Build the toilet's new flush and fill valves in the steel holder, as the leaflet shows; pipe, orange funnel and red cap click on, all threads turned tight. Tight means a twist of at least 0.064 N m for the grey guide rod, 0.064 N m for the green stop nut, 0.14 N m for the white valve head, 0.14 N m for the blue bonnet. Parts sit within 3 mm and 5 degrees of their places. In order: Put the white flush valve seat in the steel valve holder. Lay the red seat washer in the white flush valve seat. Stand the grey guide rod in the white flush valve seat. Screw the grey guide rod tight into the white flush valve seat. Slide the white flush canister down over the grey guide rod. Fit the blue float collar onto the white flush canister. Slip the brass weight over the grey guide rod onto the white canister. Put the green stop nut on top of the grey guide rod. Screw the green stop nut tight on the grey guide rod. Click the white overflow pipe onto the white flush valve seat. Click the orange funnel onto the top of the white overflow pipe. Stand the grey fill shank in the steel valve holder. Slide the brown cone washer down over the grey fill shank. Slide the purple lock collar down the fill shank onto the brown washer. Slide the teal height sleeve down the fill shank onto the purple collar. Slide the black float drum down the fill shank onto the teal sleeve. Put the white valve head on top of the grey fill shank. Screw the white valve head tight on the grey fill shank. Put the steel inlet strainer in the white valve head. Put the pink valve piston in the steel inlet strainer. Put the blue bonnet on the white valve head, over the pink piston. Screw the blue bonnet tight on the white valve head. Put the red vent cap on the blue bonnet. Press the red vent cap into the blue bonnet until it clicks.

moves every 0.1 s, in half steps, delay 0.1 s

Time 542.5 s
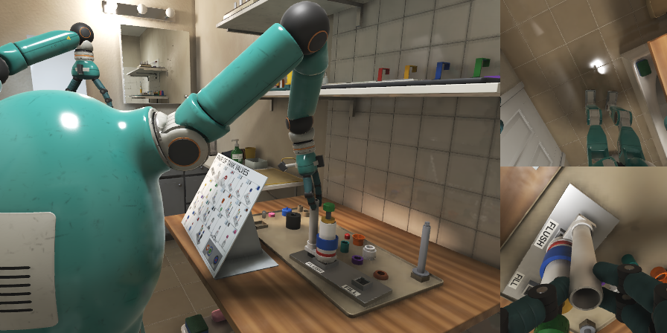C512 R544571467520598496532497595015t500483644i512515646m488514646e525466411 L355504535501600501600499501126t500575645i512426647m488426647e312479484

R499522499
R499526499
R499528499
R500528497500500503500
hold
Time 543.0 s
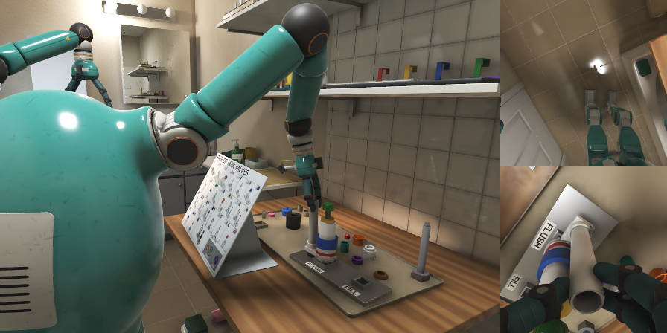C512 R544572468521598497532496595014t500484644i512516646m488514646e525466412 L354504535501600500600499501126t500575645i512426647m488426647e312480484

hold
Rt500530484i500475489m500475488
R501528496t500532481i500473487m500473486
R501530496t500533481i500472487m500472486
hold
R501530496
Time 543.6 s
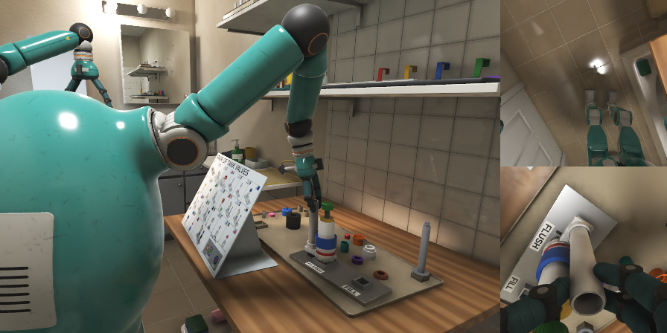C512 R544572467521598498532495595014t500484643i512515645m488514646e525467412 L354504535501600501600499501126t500575645i512426647m488426647e312479484

hold
R499532496
hold
hold
hold
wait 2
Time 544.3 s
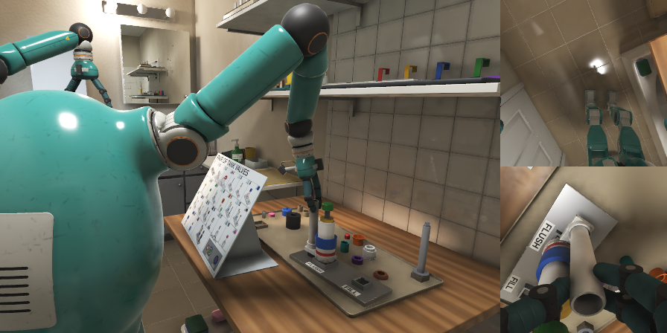C512 R544572467521598498532495595014t500484643i512515645m488514646e525466412 L354504535501600501600499501126t500575645i512426647m488426647e312480484

R503498500t500518492i500485495m500485494
R500494497t500500499i500499500m500499500
R501498499t500499500i500501500m500501500
Rt500498500i500502500m500503500
Rt500498500i500503500m500503500
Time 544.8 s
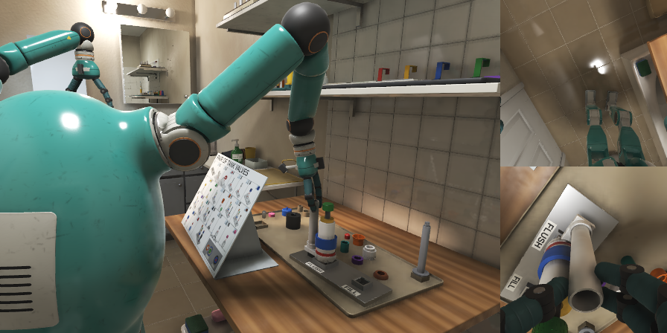C512 R544571467520598497532496595019t500481644i512518646m488516647e525466411 L355503535501600501600499501126t500575645i512426647m488426647e312479484

R500498500t500492500i500508500m500511500
Rt500486501i500515500m500518499
R500498500t500489501i500512500m500514499
R500492500m500507500
R500486500i500502500
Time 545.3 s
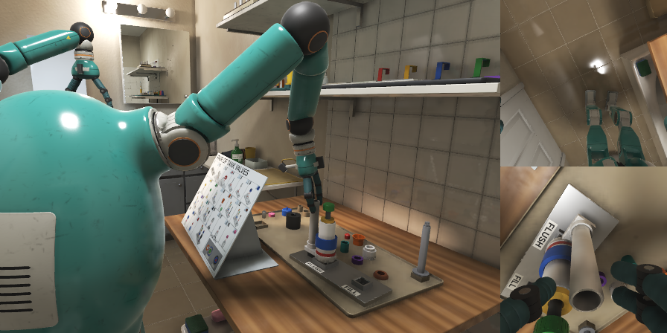C512 R544570467520598497532496595047t500468645i512531646m488532646e524465411 L355503535501600501600499501126t500575645i512426647m488426647e312479484

R499472501
R501460501
R511450497499504499500i500500501e493498473
R523448497497512497500e507512467
R533462504497534497500e521522490
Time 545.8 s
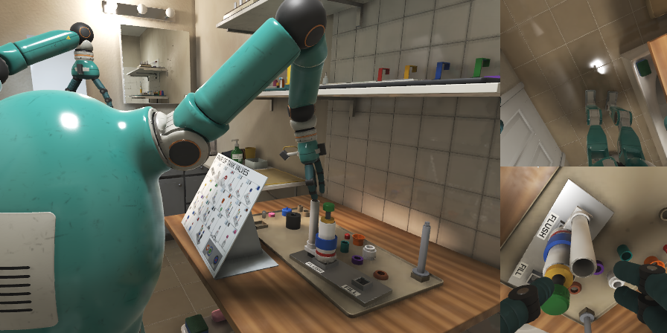C512 R547558467521598495539496592048t500467645i512532647m488532647e522465405 L355503535501600501600499501126t500575645i512426647m488426647e312479484

R535482513499556499500e527524521
R534500522499566499500
R531514525500568500500
R530524527501568501500
R530528527501568501500
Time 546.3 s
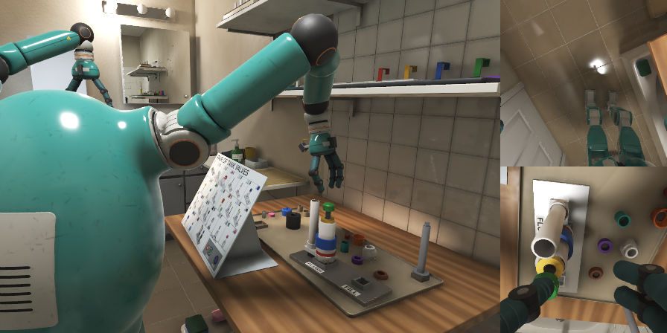C512 R556560473512598483586498551048t500467645i512532647m488532647e531473414 L355504535501600501600499501126t500575645i512426647m488426647e312479484

R530532530503568500500
R530538530503568500500
R528540528503566500500
R528542528504566499500
R530544530506568497500
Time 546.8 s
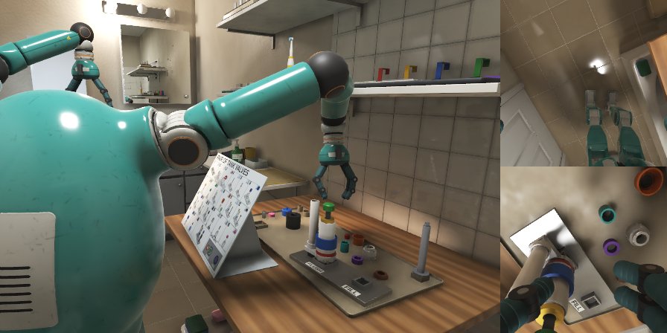C512 R564570481499598481599499489048t500467645i512532647m488532647e539489423 L355504535501600501600499501126t500575645i512426647m488426647e312479484

R530546527506568497500
R530546527506568497500
R530546527507568496500
R530548527506568494500
R531548525506566494500
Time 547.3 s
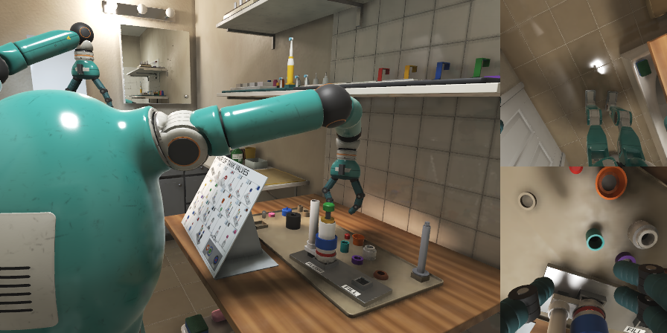C512 R571582487492599488576499435048t500467645i512532647m488532647e543504430 L355504535501600501600499501126t500575645i512426647m488426647e312479484

R533546524506566491500
R535546521506568491500
R537546520506568491500
R540544517504566490500
R545538511503564489500
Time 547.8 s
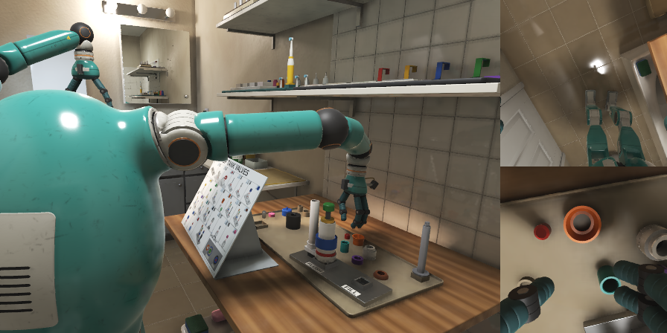C512 R582596494495600498516499401048t500467645i512532647m488532647e544517435 L355504535501600501600499501126t500575645i512426647m488426647e312479484

R547530504501560487500
R530516501500538492500
hold
hold
hold
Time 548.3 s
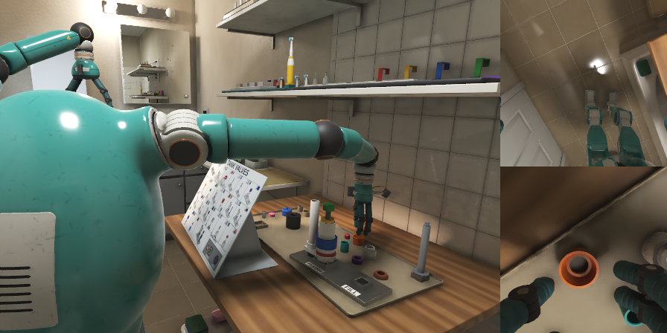C512 R588599494499600498493498400048t500467645i512532647m488532647e543521439 L355504535501600501600499501126t500575645i512426647m488426647e312479484

hold
hold
R501510507501500499500
R503522511503500497500
R500536508
R500544503503498500500
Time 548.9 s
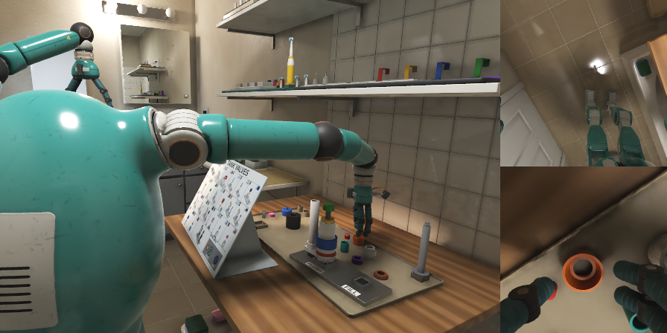C512 R588602496500600500493500400048t500467645i512532647m488532647e542524440 L355504535501600501600499501126t500575645i512426647m488426647e312479484

R500540500
R500530500500500500500
R500516500
hold
hold
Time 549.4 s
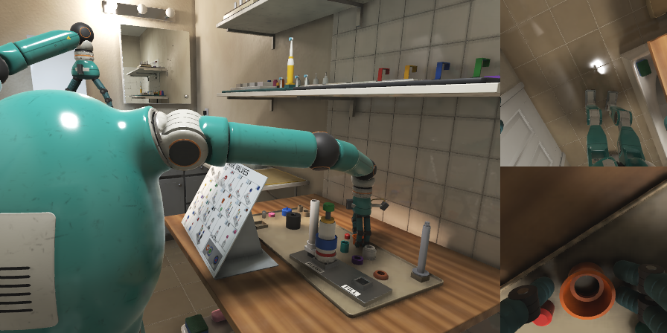C512 R588610496500600500493500400048t500467645i512532647m488532647e542529441 L355504535501600501600499501126t500575645i512426647m488426647e312479484

hold
Rt500504501i500495500m500496500
Rm500495500
Rt500505500i500494500m500495500
Rt500506500i500494500m500495500
Rt500506500i500494500m500495500
